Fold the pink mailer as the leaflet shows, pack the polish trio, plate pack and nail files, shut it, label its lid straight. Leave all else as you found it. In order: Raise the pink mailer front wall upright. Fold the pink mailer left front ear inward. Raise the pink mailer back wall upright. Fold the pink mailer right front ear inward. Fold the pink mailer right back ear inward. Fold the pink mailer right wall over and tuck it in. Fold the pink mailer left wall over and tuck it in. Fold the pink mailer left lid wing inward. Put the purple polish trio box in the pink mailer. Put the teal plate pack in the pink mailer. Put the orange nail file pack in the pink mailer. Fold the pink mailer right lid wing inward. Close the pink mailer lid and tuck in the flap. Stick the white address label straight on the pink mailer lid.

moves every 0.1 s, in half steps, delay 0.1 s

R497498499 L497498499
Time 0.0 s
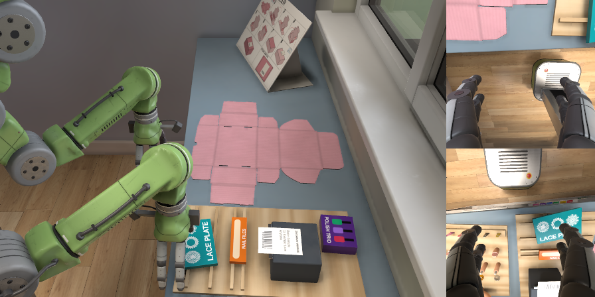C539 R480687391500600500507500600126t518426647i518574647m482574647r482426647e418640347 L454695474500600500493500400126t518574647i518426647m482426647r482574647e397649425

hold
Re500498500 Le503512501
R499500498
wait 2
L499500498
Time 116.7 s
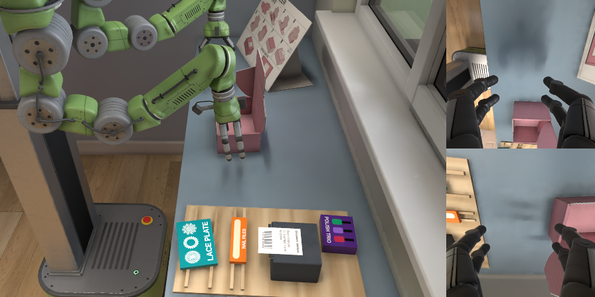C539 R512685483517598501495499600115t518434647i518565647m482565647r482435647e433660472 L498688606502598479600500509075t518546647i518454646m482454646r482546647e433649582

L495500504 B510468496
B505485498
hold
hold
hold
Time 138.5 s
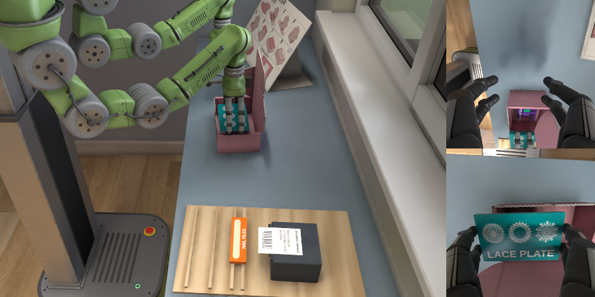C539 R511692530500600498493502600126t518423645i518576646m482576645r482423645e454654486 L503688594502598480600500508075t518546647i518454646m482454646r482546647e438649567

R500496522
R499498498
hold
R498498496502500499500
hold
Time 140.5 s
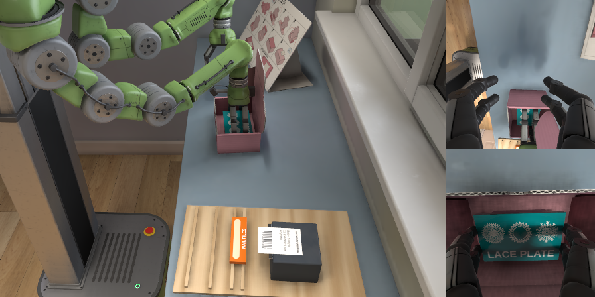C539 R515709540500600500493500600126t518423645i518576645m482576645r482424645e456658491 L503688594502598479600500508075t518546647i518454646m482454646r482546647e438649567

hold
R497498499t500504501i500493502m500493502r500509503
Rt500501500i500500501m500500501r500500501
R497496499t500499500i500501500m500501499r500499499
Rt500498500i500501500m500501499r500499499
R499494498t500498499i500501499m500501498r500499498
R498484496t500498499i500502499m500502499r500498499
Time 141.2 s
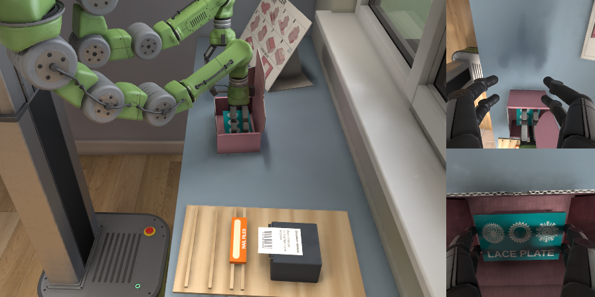C539 R515708540500600500493500600126t518421644i518578645m482578644r482421643e456658491 L503689594501598479600500508075t518546647i518454646m482454646r482546647e438649567

R498446496t500493495i500509495m500509495r500490494
R498412492t500493495i500508495m500509495r500490494
R496408469m500506497r500493496
R494428438498502501500t500499499i500502498m500501499r500499499
R494460405499504503500r500502501
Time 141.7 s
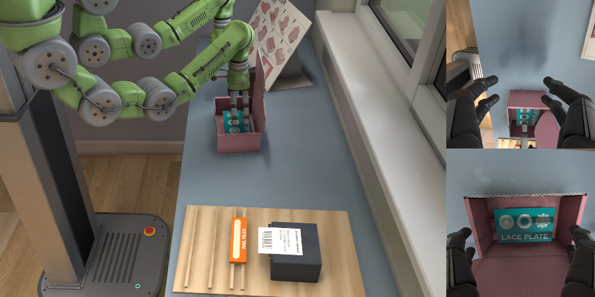C539 R515691536501600500493500600126t518414639i518586640m482587639r482412638e457654491 L503689594501598479600500508075t518546647i518454646m482454646r482546647e438649567

R493486381499504503500m500499500
R492500370498504501500
R492502370498504501500
R492502370498504501500
R492500370498504501500
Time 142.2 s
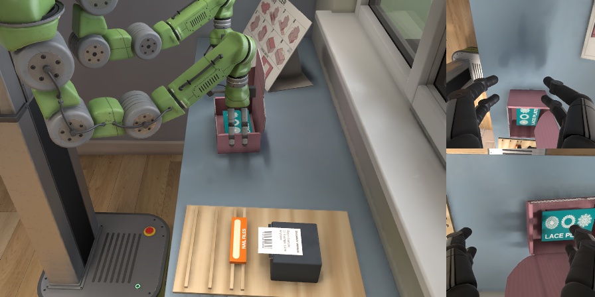C539 R513688504501600501497499600126t518414639i518586639m482586639r482414639e449654474 L503688593501598479600500508075t518546647i518454646m482454646r482546647e438649568

R493500372498504501500
R492502370
R491502368498504501500
R492502370
R492502370496504502500
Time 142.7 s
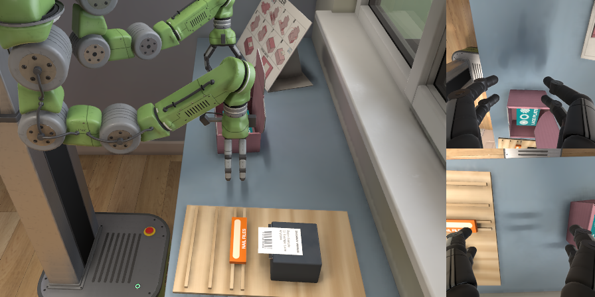C539 R511688469501600501501499600126t518414639i518586639m482586639r482414639e441654458 L503688594501598479600500508075t518546647i518454646m482454646r482546647e439649568

R492502370496504502500
R490502371498504501500
R490502371498504501500
R492502370497504499500
R493500381497504499500
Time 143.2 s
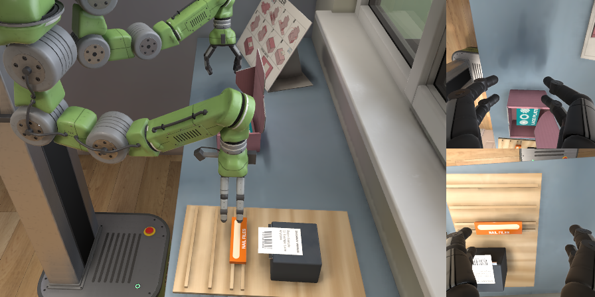C539 R510689435500600501504499600126t518414639i518586639m482586639r482414639e438653448 L503688593502598479600500508075t518546647i518454646m482454646r482546647e439649568

R493500426
R496500473
hold
hold
hold
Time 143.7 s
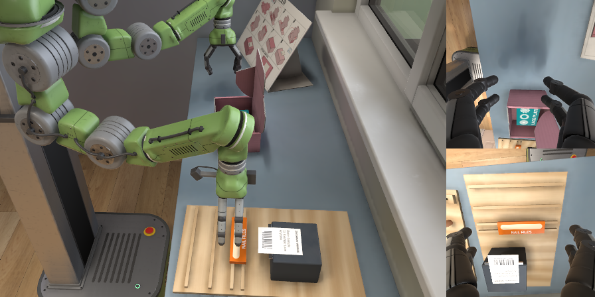C539 R509689422500600500505500600126t518414639i518586639m482586639r482414639e439652443 L503688593502598479600500508075t518546647i518454646m482454646r482546647e438649568

hold
R500526500t500501501i500499500r500501501e496510502
R501552502t500502501i500494503m500496502r500504502e495520503
R501562502t500500501i500499501m500500501r500501501
R501560502t500502501i500496502m500496502r500504502
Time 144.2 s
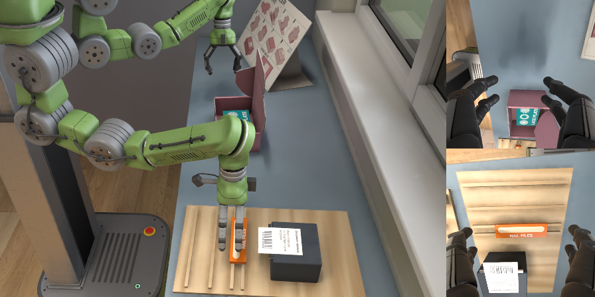C539 R509697422500600500505500600126t518415640i518584640m482584640r482416640e439654443 L503688593501598479600500508075t518546647i518454646m482454646r482546647e439649568

R500560500t500499500i500502499m500502499r500499499
R497558499i500502499m500501499
R497548499
R497534499
R498516501r500499500
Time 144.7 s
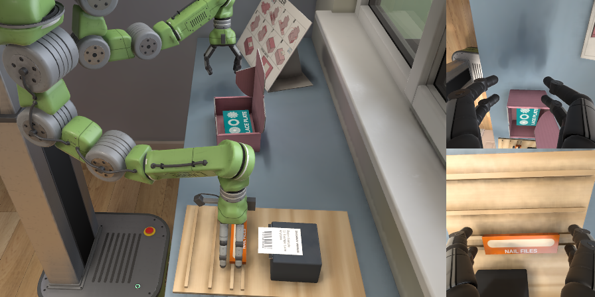C539 R510712422500600500505500600126t518414640i518585640m482585640r482415639e437663444 L503688593501598479600500508075t518546647i518454646m482454646r482546647e439649568

R498504501
hold
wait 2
Rt500507504i500494504m500495503r500505503
Rt500513507i500488507m500490507r500510507
Ri500488506m500489507r500511507
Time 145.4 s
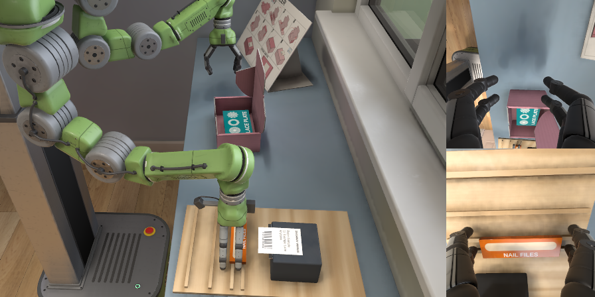C539 R509713422500600500505500600126t518418642i518583641m482583641r482416641e437665444 L503688593501598479600500508075t518546647i518454646m482454646r482546647e439649568

Ri500494503m500495503r500509505
Rt500499500i500496501m500497501r500502501
Rt500498500
Rt500499500m500498501
Rt500500499i500496501m500496501r500505502
Rt500504501i500491503m500490504r500511504
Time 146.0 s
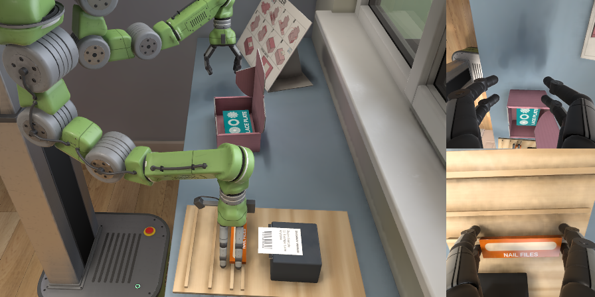C539 R509713422500600500505500600126t518425646i518572646m482578645r482422645e437665444 L503688593501598479600500508075t518546647i518454646m482454646r482546647e439649568

Rt500508502i500485504m500484505r500517506
Rt500508503i500486504m500483506r500518506
hold
Rt500496498i500513496m500497501r500504501
Rt500494498i500516496m500496501r500504501
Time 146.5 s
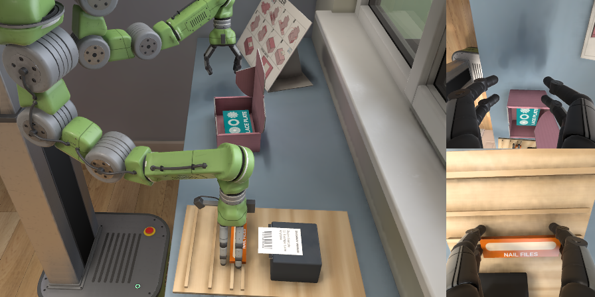C539 R509713422500600500505500600108t518433649i518557651m482575646r482424646e437665444 L503688593501598479600500508075t518546647i518454646m482454646r482546647e439649568

Rr500505502
Rm500494502r500506502
Rm500493503r500507503
Rm500492503r500508503
Rr500509503
Rm500491504r500510504
Rm500490504r500511504
R497492499m500489504
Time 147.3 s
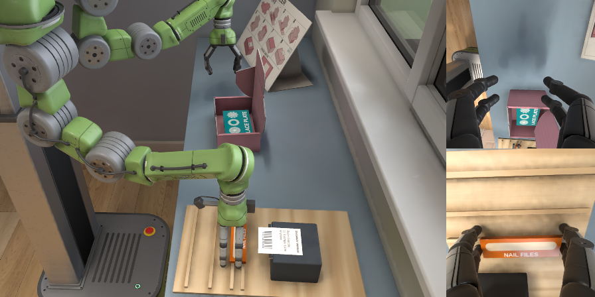C539 R509713422500600500505500600126t518427647i518573647m482577645r482424645e437665444 L503688593501598479600500508075t518546647i518454646m482454646r482546647e439649568

R497482499m500488504r500512504
R499456498
R498422501m500487504r500513504
R498408519
R498422550m500486504r500514504
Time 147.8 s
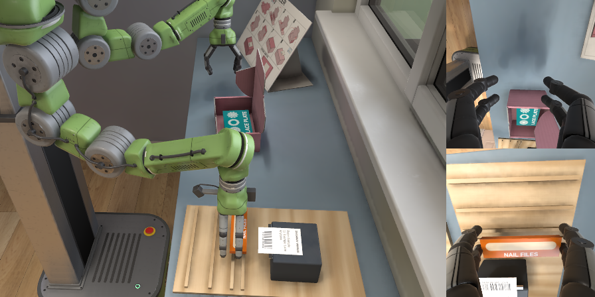C539 R509701422501600500505500600126t518427647i518573647m482576645r482424645e438660444 L503688593501598479600500508075t518546647i518454646m482454646r482546647e439649568

R496448582501498502500m500485505r500515505
R496476606501496502500e487474533
R496494620500496500500m500484505r500516505e488486535
R496500624502496499500e494502534
R496502624503496501500m500483505r500517505e502508532
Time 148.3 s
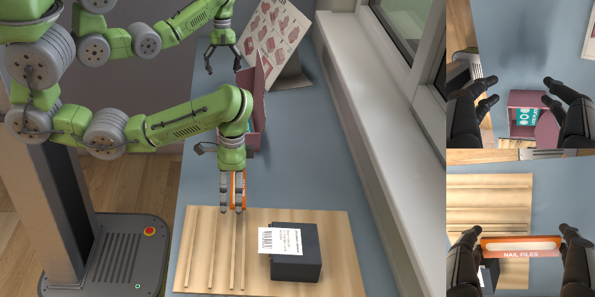C539 R509691449500600499503501600126t518427647i518573647m482575645r482425645e436652451 L502689594501598479600500508075t518546647i518454646m482454646r482546647e439648568

R497500622503496501500e508500534
R497498622502496499500m500482506r500518506e510496535
R495498622502496499500e514494538
R495498622502496499500m500481506r500519506e518492540
R495500622503496501500r500520506e524494544
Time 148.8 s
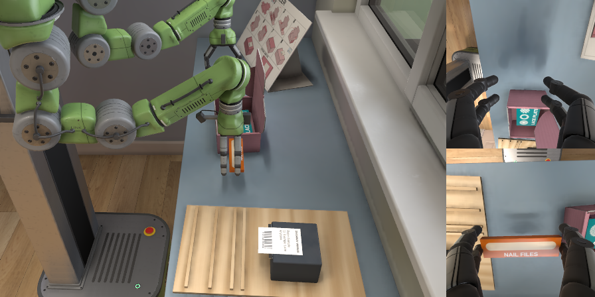C539 R508692483500600499499501600126t518427647i518573647m482575646r482425646e437652460 L503688593501598479600500508075t518546647i518454646m482454646r482546647e439649568

R496500624503496501500m500480506e529494550
R496498624502496499500r500521506
R498498623m500479506
R497498622504496498500r500522506
R497498622m500478506
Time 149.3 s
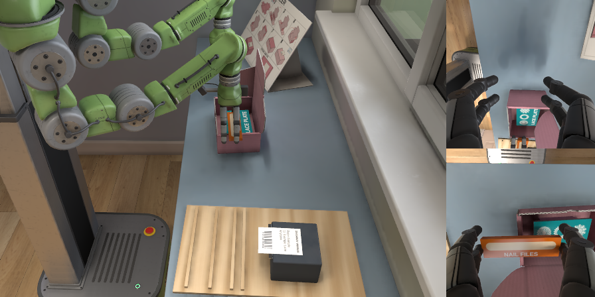C539 R508692517500600499496501600126t518427647i518573647m482575646r482425646e445650475 L503688594502598479600500508075t518546647i518454646m482454646r482546647e438649568

R497498622502496499500r500523506
R496496593m500477506
R497496544504498498500r500523506
R499498507m500476506r500524506
hold
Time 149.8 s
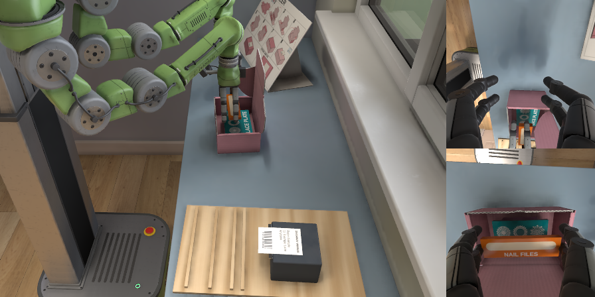C539 R507692540500600499493501600126t518427647i518573647m482575646r482425646e451647490 L503689594501598479600500508075t518546647i518454646m482454646r482546647e438649567

Rm500475506r500525506
hold
Rm500474506
Rr500526506
hold
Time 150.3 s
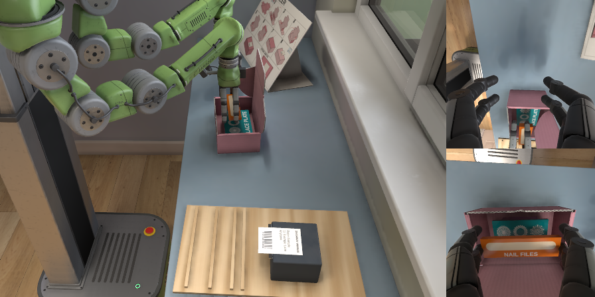C539 R507692540500600500493500600126t518427647i518573647m482574646r482425646e451647490 L503689594501598479600500508075t518546647i518454646m482454646r482546647e438649567

Rm500474506r500527506
Rm500473506
Rr500527506
Rm500472506r500528506
hold
Rm500472506
R498496496m500471506r500529506
R499500498
R504520498
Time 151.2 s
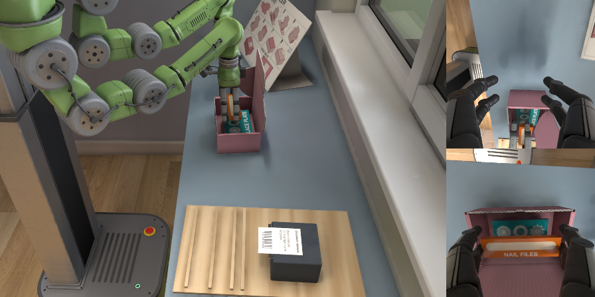C539 R508691540500600500493500600126t518427647i518573647m482574646r482426646e451647490 L503688594501598479600500508075t518546647i518454646m482454646r482546647e438649567

R508540498m500470506r500530506
R511550499
R511550499
R506540499r500531506
R501528497m500469506
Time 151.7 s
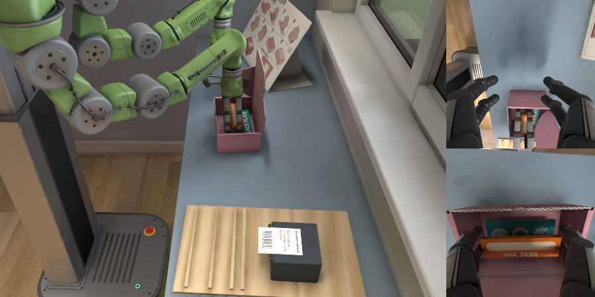C539 R510702540500600500493500600126t518427647i518573647m482574646r482426646e452652490 L503689594501598479600500508075t518546647i518454646m482454646r482546647e438649567

R498512496
Rr500532507
Ri500499500m500468507
Rt500501500
Rr500533507
Ri500498500m500467506
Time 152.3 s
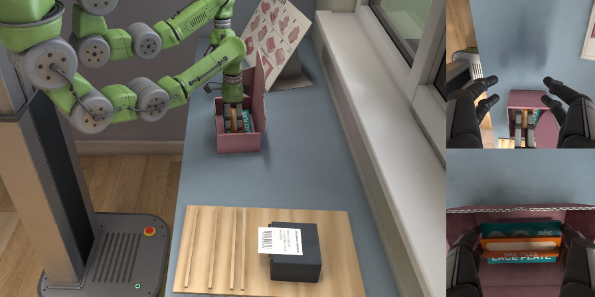C539 R511706540500600500493500600126t518427646i518573646m482574646r482426646e452653490 L503689594501598479600500508075t518546647i518454646m482454646r482546647e438649567

Rm500467507
Rm500466507r500534507
Rt500499500i500501500m500469507r500531507
Rt500492497i500508497m500476506r500524506
R499498498t500485491i500515492m500484503r500516503
R499496498t500487492m500486503r500514503
Rt500494496i500507496m500488502r500512502
R497494499m500491502r500509502
R497482499t500501501m500493502r500507501
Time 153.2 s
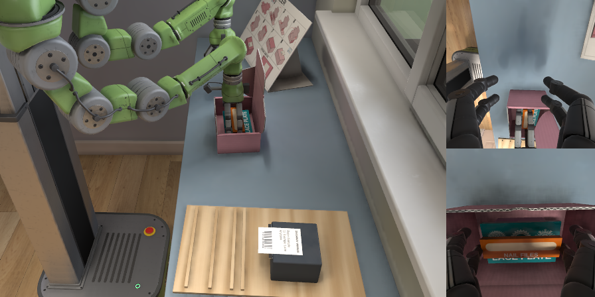C539 R511706540500600500493500600126t518413638i518587639m482575644r482425645e452653490 L503689594501598479600500508075t518546647i518454646m482454646r482546647e438649567

R497438499i500499500m500495501r500505501
R499402498m500497501r500503501
R499426498m500499501r500501501e508456507
R496472497m500501500r500499500e504476503 Le503502501
Rm500502499r500498499
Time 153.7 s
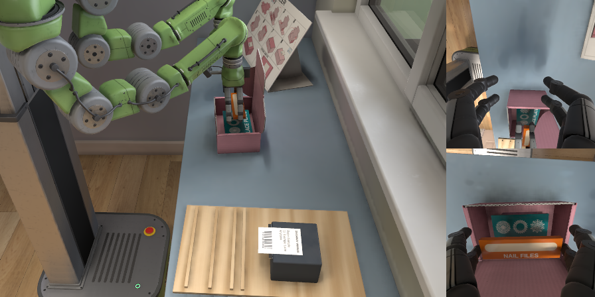C539 R511691540501600500493500600126t518414639i518586639m482577643r482423643e453646490 L503688594501598479600500508075t518546647i518454646m482454646r482546647e438649567

Rm500503499r500497499
Rm500504498r500496498
Rm500506497r500494497
Rm500506497r500494497
hold
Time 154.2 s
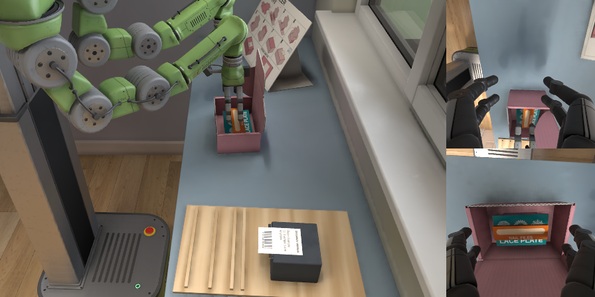C539 R511690540500600500493500600126t518414639i518586639m482581641r482419641e453645490 L503689594501598479600500508075t518546647i518454646m482454646r482546647e438649567

hold
Rt500502501i500499501m500499501r500500501
Rt500506504i500495504m500495504r500505504
Rt500510506i500491506m500491506r500509506
Rt500510506i500489506m500490506r500510506
Rr500508504
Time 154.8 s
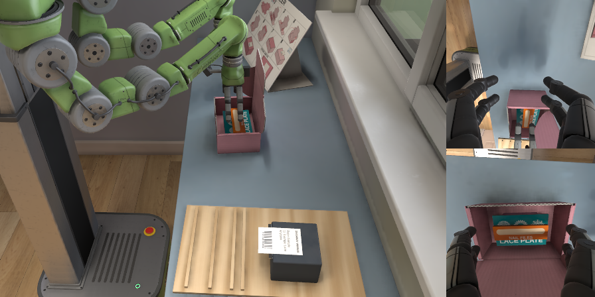C539 R510690540500600500493500600126t518421644i518580643m482580644r482420643e453645490 L503689594502598479600500508075t518546647i518454646m482454646r482546647e438649567

hold
Ri500498501r500502501
hold
R499498494t500503500i500496501m500497500r500504500 L498498496
R499500471t500508500i500490500m500491500r500509500 L503502483
R501504444501502497500t500512500i500487500m500488500r500512500 L508506471498500501500
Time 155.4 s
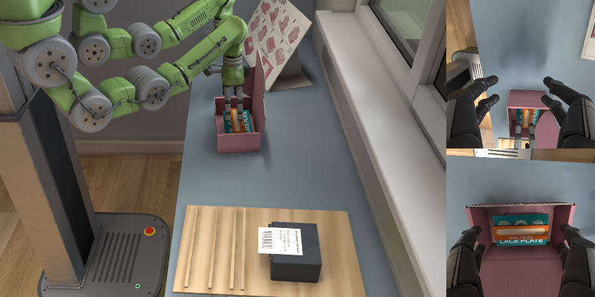C539 R511690539500600500493500600126t518427647i518573646m482574647r482427647e453645490 L503689593501598479600500508075t518546647i518454646m482454646r482546647e438649567

R502504430500500496500t500511500i500489500m500489500r500512500 L509508464496500500500
R502504430500500496500t500508500i500488500m500489500r500512500 L511508463
R501504433500500496500t500506500i500488500m500489500r500512500 L511508463497502499500
R501504433500500496500t500505500i500488500m500489500r500512500 L510508466496502500500
R502504432498500496500t500506500i500488498m500489500r500512499 L510510466
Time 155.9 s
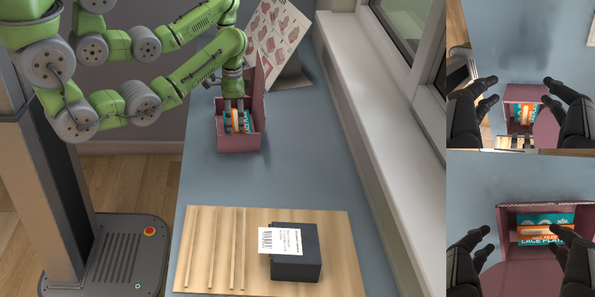C539 R511692522504600501494499600096t518442647i518554647m482556647r482445647e448651480 L506691585501597477600500507075t518546647i518454646m482454646r482546647e439651565

R502504432498500496500t500507500i500488493m500488496r500512494 L510508466498500501500
R501504433500500496500t500508500i500487488m500488492r500512489 L512508465496500500500
R501506433500500496500t500509499i500488486m500488486r500512485 L510508466
R502506430498500496500t500509495i500496493m500490487r500504493 L510508466497500499500
R502504430498500496500t500509492i500497495m500496493r500503494 L509508469497500499500
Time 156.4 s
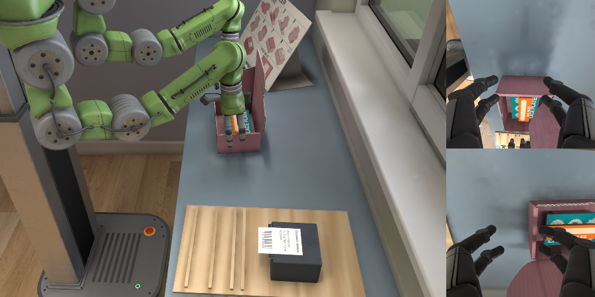C539 R512693504508600501493499600065t518453647i518534636m482537639r482465636e442655470 L509694576500596474600501507075t518546647i518454646m482454646r482546647e440652563

R502504432500500496500t500509489m500498497r500502498 L506514479
R503504434500500496500t500510490i500500499r500500499 L501520493
R511506437500500496500t500511497i500492497m500491496r500508497e489500477 L499528498
R522506440498500496500t500497502i500500499m500499499r500501499 L497532499500500500500
R539504452498500496500t500498499m500501500 L495530498
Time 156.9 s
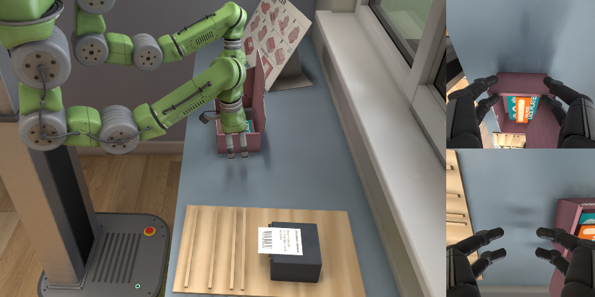C539 R514695486512599502493499600046t518469634i518531631m482530631r482469631e437658462 L511698571501596472600500507075t518546647i518454646m482454646r482545646e440656562

R554506469t500501496i500498499m500498499r500502499
R565504486499500498500t500503496i500502501m500502501r500498501 Lm500500502r500501501
R568504498t500502497
R569502504t500500498m500503501r500497501 Lr500502502
R568500507 Lm500501503r500503502
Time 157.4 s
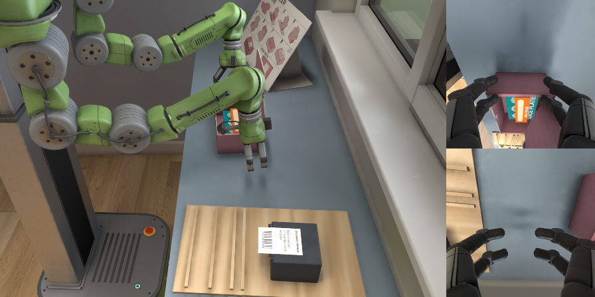C539 R528696478513599501493500600045t518469632i518530630m482529630r482470631e448656461 L511698571502596471600500507075t518546647i518454646m482453645r482544645e441656562

R566500508 Lm500502503
R562502514
R547502533 Lr500504503
R527500551
R510498539 Lr500505502
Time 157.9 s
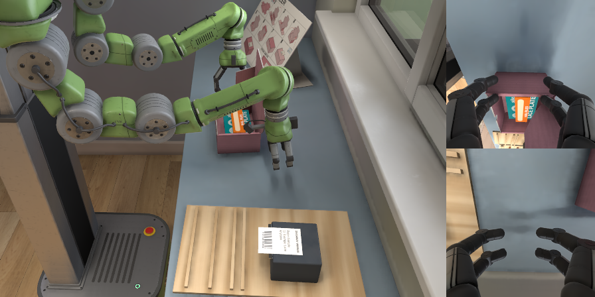C539 R545697481513599501493500600046t518469631i518531631m482531631r482469631e463650464 L512698571502596471600500507075t518546647i518454646m482453646r482544646e441656562

Lm500503502r500506502
R500500504
Lm500503502r500507502
Lr500507501
hold
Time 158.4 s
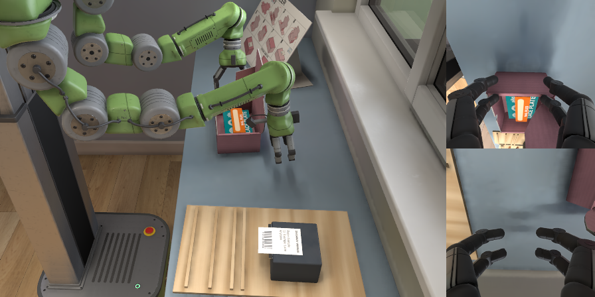C539 R546696486514599501493500600046t518469631i518531631m482531631r482469631e464649467 L511698571502596471600500507075t518546647i518454646m482454647r482544647e441656562

Lr500508501
hold
Lm500503501
Lr500508500
Lr500509500
R504504505
hold
Lr500509501
R503500501 Lm500502501
hold
R499500503
R487502509 Lr500510501
